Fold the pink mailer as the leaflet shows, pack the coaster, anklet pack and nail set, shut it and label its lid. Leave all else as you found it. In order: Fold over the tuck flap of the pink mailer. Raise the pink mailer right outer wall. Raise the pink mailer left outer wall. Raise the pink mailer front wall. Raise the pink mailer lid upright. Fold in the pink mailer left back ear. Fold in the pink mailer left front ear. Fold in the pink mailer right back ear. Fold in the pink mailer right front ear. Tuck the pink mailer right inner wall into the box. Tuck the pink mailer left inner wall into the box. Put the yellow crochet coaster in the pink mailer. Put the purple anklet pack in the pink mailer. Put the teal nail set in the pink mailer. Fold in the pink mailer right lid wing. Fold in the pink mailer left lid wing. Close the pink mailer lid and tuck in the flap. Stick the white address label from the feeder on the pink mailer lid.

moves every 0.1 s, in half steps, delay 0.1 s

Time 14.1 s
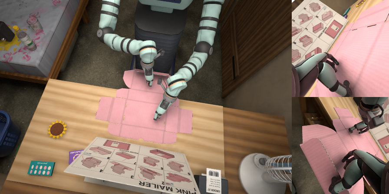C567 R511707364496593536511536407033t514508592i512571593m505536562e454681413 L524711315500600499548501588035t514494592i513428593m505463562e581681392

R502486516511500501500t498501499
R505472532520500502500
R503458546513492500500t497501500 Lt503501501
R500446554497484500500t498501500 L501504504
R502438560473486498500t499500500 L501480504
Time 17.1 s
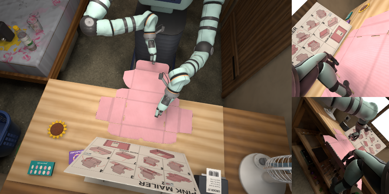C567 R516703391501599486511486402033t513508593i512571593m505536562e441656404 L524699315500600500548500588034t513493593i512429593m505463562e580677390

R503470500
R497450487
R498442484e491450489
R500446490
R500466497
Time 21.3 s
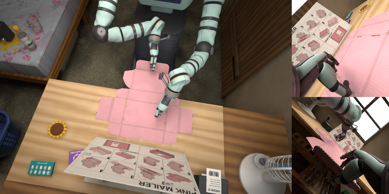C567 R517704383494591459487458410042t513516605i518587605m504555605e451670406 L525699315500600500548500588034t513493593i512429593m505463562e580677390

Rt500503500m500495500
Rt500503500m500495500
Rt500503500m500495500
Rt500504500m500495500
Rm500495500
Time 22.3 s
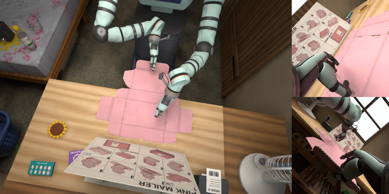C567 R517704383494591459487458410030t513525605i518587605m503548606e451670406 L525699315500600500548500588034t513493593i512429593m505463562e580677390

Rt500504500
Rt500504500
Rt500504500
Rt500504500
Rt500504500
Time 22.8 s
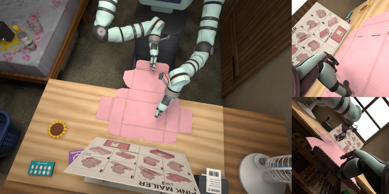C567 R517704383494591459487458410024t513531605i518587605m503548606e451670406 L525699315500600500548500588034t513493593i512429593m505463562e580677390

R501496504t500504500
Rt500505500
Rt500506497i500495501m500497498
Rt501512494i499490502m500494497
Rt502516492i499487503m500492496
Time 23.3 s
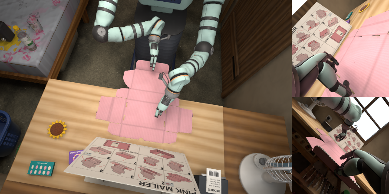C567 R517704384494591459487458410018t513535604i518584606m503548606e451670406 L525699315500600500548500588034t513493593i512429593m505463562e580677390

Rt502514493
Rm501491496
Rt501512495i500497500m501490496
Rt501511495
hold
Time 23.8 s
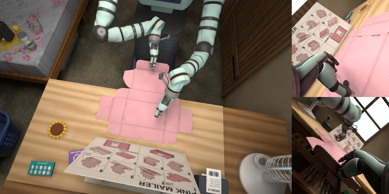C567 R517704384494591458487458410010t513538603i517573608m503549606e451670406 L525699315500600500548500588034t513493593i512429593m505463562e580677390

R500496510e499512508
R501496514e498526517
R502496516e499530518
R504496518
R502496519
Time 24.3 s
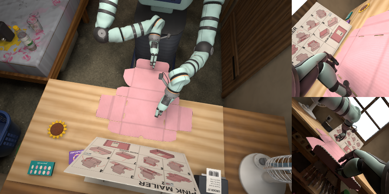C567 R518704386494591459487458410010t513538603i517573608m503549606e451675409 L524699315500600500548500588034t513493593i512429593m505463562e580677390

R501496517e501526520
R502496516e502528522
R502496516e503522520
R502496512m501489495e503510510
hold
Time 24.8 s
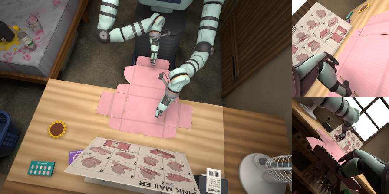C567 R518703390494591459487458410010t513538603i517573608m503549606e452685416 L525698315500600500548500588034t513493593i512429593m505463562e580677390

hold
hold
hold
hold
Rt501506498m500494497 L502512516
Rt500501500m500499500 L504528527
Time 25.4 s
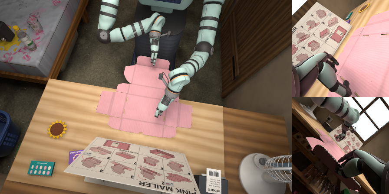C567 R518703390494591459487458410010t513538603i517573608m504549606e452685416 L525699315500600500548500588034t513493593i512429593m505463562e580677390

Rt500499500i500501500m500501500 L505536532500502500500
Rt500499500i500502500m500502500 L504538530
Rt500498500i500503500m500502500 L501530520
Rt500498500i500503500m500503500 L499520508
Rt500487501i500507499m500511500 L500516503
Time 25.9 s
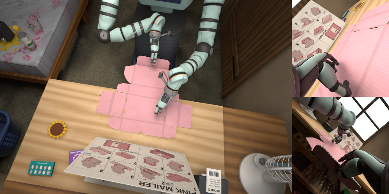C567 R518703390494591459487458410015t513535604i517575608m504551606e452685416 L525708322500600500549500587034t513493593i512429593m505463562e583685396

Rt500475501i500509498m500517500 L501512502
Rt500476501i500510498 L501504502
Rt500483500i500508498m500512499 L501502502
hold
Rt500496500
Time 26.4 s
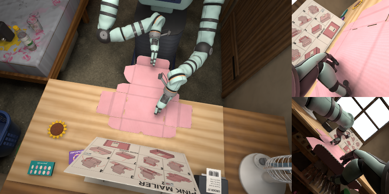C567 R518703390494591459487458410053t513511605i517585606m504568606e452685416 L525711322500600500549500587033t513492592i512429593m505463562e583686396

Ri500502499m500501500
Li501500501
hold
Ri500499501
Ri500498501 Li500499501
Ri500496501
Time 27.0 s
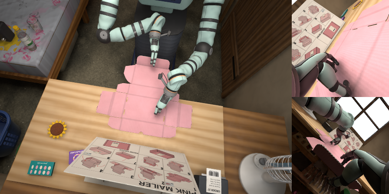C567 R518703390494591459487458410060t513507605i517588604m504571605e452684416 L525711322500600500549500587034t513492592i513429593m505463562e583686396

Ri500496501
Ri500495500
Ri500496500
Ri500496500
Ri501496500
R500498500506500501500i501496500
R499498496517498499500i500495500
R499498493529496498500i500496500
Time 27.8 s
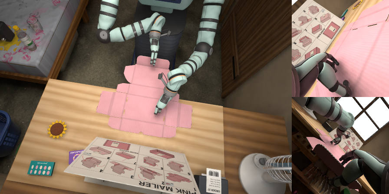C567 R518703390494591460487460410055t513507605i518578605m504571605e452684416 L525711322500600500549500587034t513492592i513429593m505463562e583686396

R499498493533496497500i500495500 Li500498500
R498496491536496497500i500496500
R498496491536494497500i500497500
R500496490535494495500 Lt500501500
R500498490536496497500
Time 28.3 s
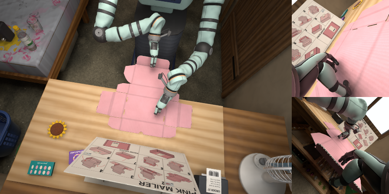C567 R518704388497599490490489401052t513507605i518572605m504571605e448677411 L525711322500600500549500587034t513492592i513429593m505463562e583686396

R500498490534496498500
R500498490533496497500
R498498491535496495500 Li500499501
R498500491536494497500
R498500488534496498500 Lt501500501
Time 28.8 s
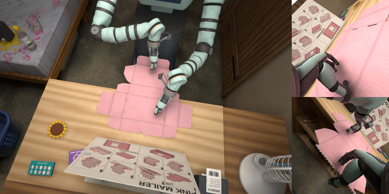C567 R518704386500596527495527404051t513507605i518572605m504571605e447672408 L525711322500600500549500587034t513493592i513429593m505463562e583686396

R499498486533498497500
R498496481533498497500
R494494474530498499500
R495492468522500498500i500499500
R495494468512500498500t500505500i500497500m500498500e515500496 Lt502501501
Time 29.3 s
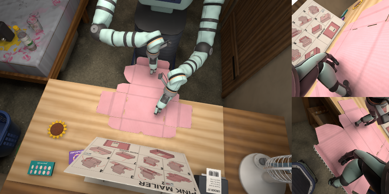C567 R517704382501585553498553415052t513507605i518571605m504571605e449668406 L525711322500600500549500587034t513492592i513429593m505463562e583686396

R494498469498500501500t500509500i500494500m500497500e513510500
R494500469486500501500t500501500i500501500m500501500 Lt502501500
R495502471477500500500m500501500
R496502473470500501500m500502500
R495502478467500501500 Lt502501500
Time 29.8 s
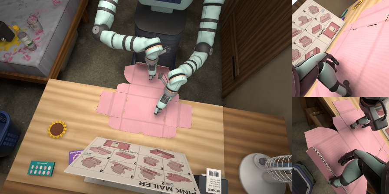C567 R516704372501588547498547412053t513505605i518570605m504571605e451671407 L525711322500600500549500587034t514493592i513429593m505463562e583686396

R496502485472500500500
R498502491480500501500t499506500 Lt502501501i500500501
Rt499508500
Rt499509499 Lt502500501
Rt500510499 Li500501500
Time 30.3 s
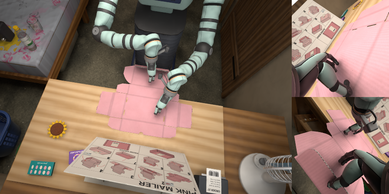C567 R515705369501595530498530405056t513502604i518571605m504571605e449674409 L525711322500600500549500587035t515493592i513428594m505463562e583686396

Rt500510499 Lt501500500
Rt500510500
Rt500510500
Li500501500
hold
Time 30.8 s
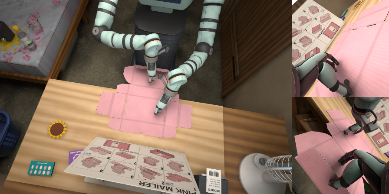C567 R515705369501595530498530405052t512506604i518571605m504571605e449674409 L525711322500600500549500587034t515493592i513428593m505463562e583686396

Rt501509500
Lt500501500
R501494507506498501500
R501484517516496500500 Lt500501501
R501476527526492500500t501506500
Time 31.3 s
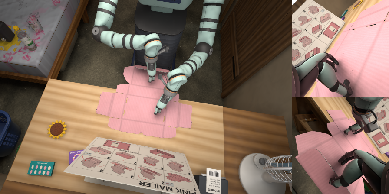C567 R515705369500595531498531405049t512509604i518571605m504571605e449674409 L525711322500600500549500587034t515493592i512429593m505463562e583686396

R500470536528488500500 Li500501501
R496462544517482499500t500502500e489476493 L501486502
R491452550496472498500e475488504 L502458503
R488450553482470497500t499499500e469492509 L516438508497514505500t498500500
R488458546482474497500t499496500e473496508 L542444518494536512500i500500499
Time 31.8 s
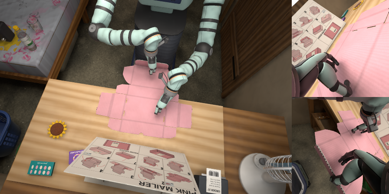C567 R514695381494591540515541410045t513514604i518571605m504571605e444667407 L526705322499600500550501586034t515493593i512429594m505463562e585685395

R494472531489482499500t499494500e484498505 L563460521492550516500
R500488516t500495500e494500502 L573476521491556520500
L576484521491558520500i500499500
L574488523491558520500
L571488522492558522500
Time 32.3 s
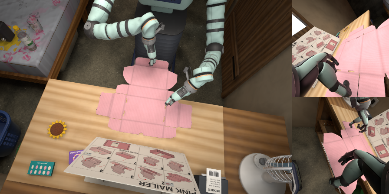C567 R512691386491594533525534409050t513508604i518571605m504571605e442666407 L543698327482598495583518553034t513493593i512429593m505463562e605686399

L570488521493558521500e533486499
L570488521492558519500e524480491
L570488521491558520500
L562488520492552519500
L548490515496540514500
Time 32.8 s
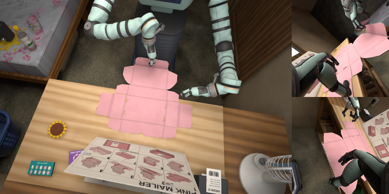C567 R512691386491594533525534409051t513508604i518571605m504571605e442666407 L560695333464593501593536506034t513493593i512429593m505463562e612683399

L530492509496524508500
L512494506500510503500
hold
R498496501
hold
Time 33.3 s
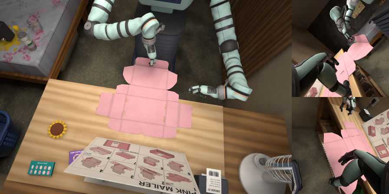C567 R512691386491594533525534409051t513508604i518571605m504571605e442666407 L567694335458591506590542486034t513493593i512429593m505463562e615678396

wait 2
Rt500497500i499503500m500496499
Rt500492501i498509501m500482491
Rt500486500i496514500m501471476
Rt500485499i496514498m501471464
Rt500489498m503482470
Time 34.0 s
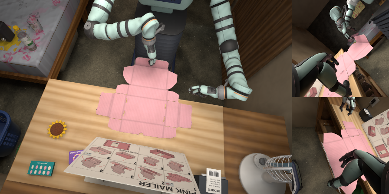C567 R512691386491594533525534409054t513501605i516580606m503554596e442666407 L567694335458591506590542487034t513493593i512429593m505463562e615678396

hold
Rm500498494
Rm500500495
hold
hold
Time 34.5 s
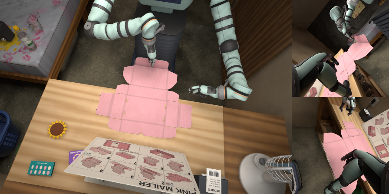C567 R512691386491594533525534409059t513490603i513586605m505536564e442666407 L567694335458591506590542487034t513493593i512429593m505463562e615678396

hold
hold
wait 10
R492498516499484498500t500508500i499495500
R485498530496466495500t500512497i499489494
R477496541495452494500t500516490i500488491e478546540
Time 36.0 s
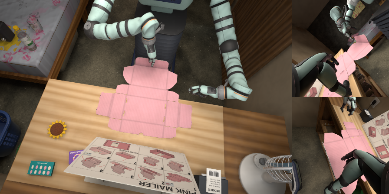C567 R511691387489594531533533412054t513494604i513583606m505537563e440669410 L567694335458591507590542487034t513493593i512429593m505463562e615678396

R473498550493444495500t500509492i501492489e477552549
R471498554493440495500t500504494i501499494e477550551
R471498554493438495500t500502499i500499500e478546553
R471500554493438495500t500509498i500492500m500500498e481542553
R471500551495440494500t500502499i500498499m500500499e481534551
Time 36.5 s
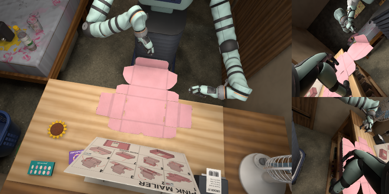C567 R505691399482597518573526436036t513506595i513573596m505537563e434680421 L567694335458591506590542487034t513493593i512429593m505463562e615678396

R477498541496452495500t500506499i500493498m500500498e486524540
R485498530498466497500t500510499i501490498m500500497
R492498516500482500500t501512498i502488497
Rt501508498i501493498m500500497
Rt500494497i499507497m500500503
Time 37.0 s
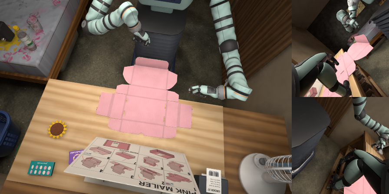C567 R499691408481598507593520468018t513518594i514560594m505537559e431686431 L566694335458591506590542487034t513493593i512429593m505463562e615678396

Rt499487500i498513500
hold
hold
Rt500497500 B501500500
Ri500501500 B508500500
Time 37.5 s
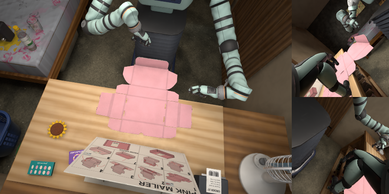C567 R499691408480598507593521468033t512508593i512570593m505537562e430685430 L566694335458591506590542487034t513493593i512429593m505463562e615678396

B521500501
B535500502
B545499502
B550499501
L498496501 B550500501
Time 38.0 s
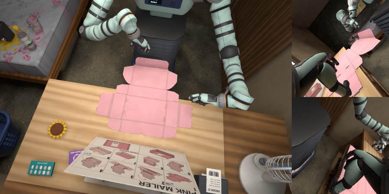C567 R497691394480598507593521469033t513508592i512571593m505537562e429686416 L565694321458591506590542487034t513493593i512429593m505463562e612678382

B545500502
B535499501
B521499501
hold
hold
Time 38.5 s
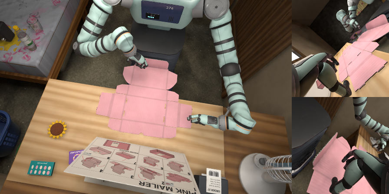C567 R494691372480598507593521469034t513508592i512571593m505537562e425685394 L562695299458591506590542488034t513493593i512429593m505463562e610678362

hold
hold
hold
hold
hold
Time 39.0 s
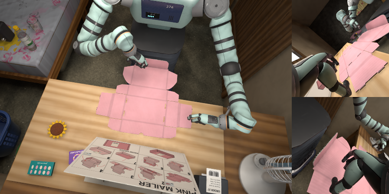C567 R494691373480598507593521469034t513508592i512571593m505537562e425685395 L562694300458591506590542487034t513493593i512429593m505463562e610678362

hold
R500518503 L498514504
R498544501 L497534502
R498562501e528562564 L497544502
R498568501e538566577 L495546504
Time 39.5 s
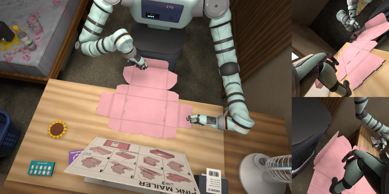C567 R494698373480598507593521469034t513508592i513571593m505537562e429693403 L562699300458591506590542487034t513493593i512429593m505463562e608680363

R500558503 L495536504
R500542503 L497524502
R500530503497500500500 L497512502
R498526501
R498524501498500501500e520518525
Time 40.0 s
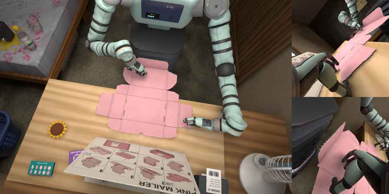C567 R494711373480598507593521469034t513508592i513571593m505537562e434702415 L561707301458591506590542487034t513493593i512429593m505463562e606682364

R498520501e519516521
R501510502
hold
hold
R498498501
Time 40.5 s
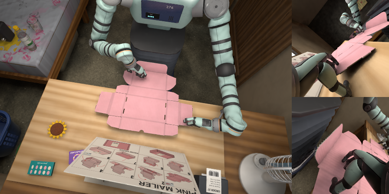C567 R494716373480598506593521469034t513508592i513571593m505537562e437705420 L561707301458591506590542487034t513493593i512429593m505463562e606682364

hold
L497496502
L485496504
L474496506
L471498508
L472498507
L482496504
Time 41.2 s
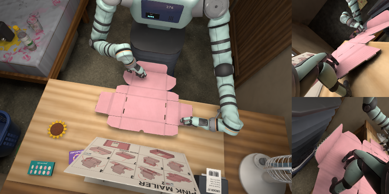C567 R494716373480598506593521469034t513508592i513571593m505537562e437705420 L556707301458591506590542487034t513493593i512429593m505463562e604684364

hold
L500496503
hold
L500496503499500498500
L500498503497500487500
R500496503 L497498502496500475500
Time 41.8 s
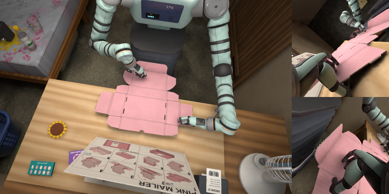C567 R494716373480598506593521469034t513508592i513571593m505537562e437705420 L554707302460591506591540487034t513493593i512429593m505463562e604684364

R500490503 L497498502495500468500
R498486501 L497498502495500465500
R500484500 L497498502495500465500
R501482502 L497500502495500465500
R500482503 L497500502495500465500t500499499
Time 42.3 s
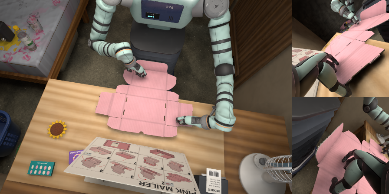C567 R494713373480598506593521469034t513508592i513571593m505537562e436703418 L555708302486599502598514486035t513493593i512428593m505463562e605681362

R498482501 L497498502494500464500
R498482501 L495496504493500465500i501501500e483486485
R500482503 L495496504494500467500
R500478503 L494494502495500465500
R501476502 L494492502496500463500
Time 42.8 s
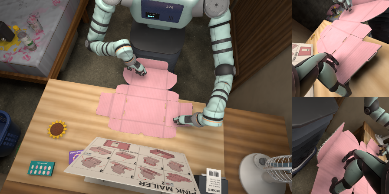C567 R494709373480598506593521469034t513508592i513571593m505537562e433701413 L554708302519598497597480486034t513492592i513429593m505463562e602677359

R500472500 L494490502494500464500i500500501
R500468500e490484472 L495490504494500464500
R500468503e492484471 L494490505495500465500
R500472503 L492490503495500465500i499500501
R501482502 L492488503494500464500t500501500
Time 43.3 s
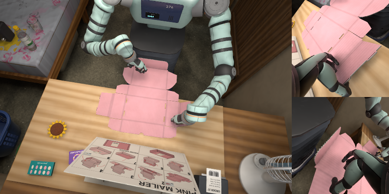C567 R494701373480598506593521469034t513508592i513571593m505537562e429695404 L554706302554584492583446488033t513492592i513430593m505463562e596669352

L492488503494500464500i499499501
L490490503496500463500t500501501
L490490503494500464500
L490490503495500468500i500498500
R501496502 L494490502496500473500
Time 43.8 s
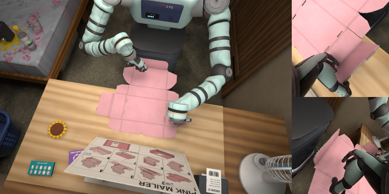C567 R494700373480598506593521469034t513508592i513571593m505537562e429694404 L552703302577563489563423491034t513493593i512430594m505463562e588664348

L497492502498500484500
L500496503t500499499
hold
hold
hold
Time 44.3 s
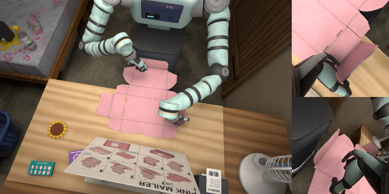C567 R494700373480598506593521469034t513508592i513571593m505537562e429694403 L551702302584553488553415492034t513493593i512429593m505463562e584661347

Li501498500
hold
hold
Lt500500499
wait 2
Lt501500500
hold
Lt501500500
Lt501500500
Lt501500500
Li500498499
hold
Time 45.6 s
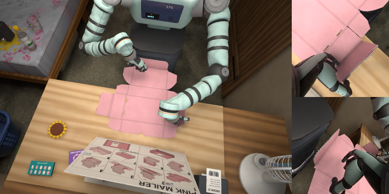C567 R494700373480598506593521469034t513508592i513571593m505537562e429694403 L552702302584553488553415493034t515493592i513429593m505463562e584661347

Lt501500499
hold
hold
Lt501500500
R500498500 Li500498501
Lt502500500
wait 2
L502500503502500512500
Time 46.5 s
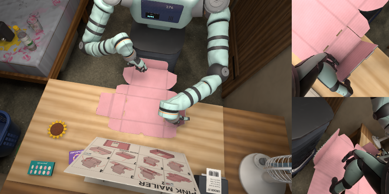C567 R494700373480598506593521469034t513508592i513571593m505537562e429694404 L552702302584553488553415492035t517493592i513429593m505463562e584661347

L505502503504500525500t500499500
L508502501505500532500i500499500
L508502501505500535500t499499500
L508502501505500535500
R496496498 L511502501505500535500
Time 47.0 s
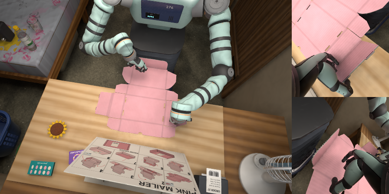C567 R494700373480598506593521469034t513508592i513571593m505537562e429694404 L553704302565576491575435489035t516493592i513428593m505463562e593666350

R479488483498498494500 L511502501506500536500t499500500i500501500
R458480467497496487500 L510502500506500536500
R436474449496492482500e486502524 L508498501505500535500t499500501
R418468432494492479500e487500518 L508494501505500535500t498500501i500501500
R411466427491492476500e487492506 L511492501505500535500t497500500
